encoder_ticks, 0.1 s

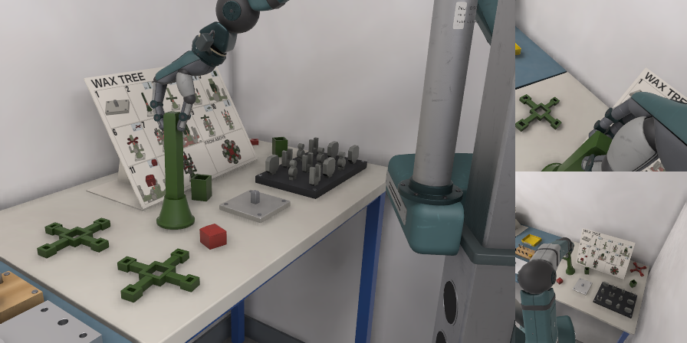R joints -81 22 100 19 17, 128 604 1003, -16 7 -98, 37 93 0, 20, tips 15 27 124, 24 61 125, 5 63 125. Torso joints 580. Base. Camera -727 365 1220, 94 8 -34, 9 -100 1
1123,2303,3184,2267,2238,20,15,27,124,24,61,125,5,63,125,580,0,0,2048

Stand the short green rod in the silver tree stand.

1122,2298,3184,2272,2238,6,19,58,112,20,41,117,4,53,121,580,0,0,2048
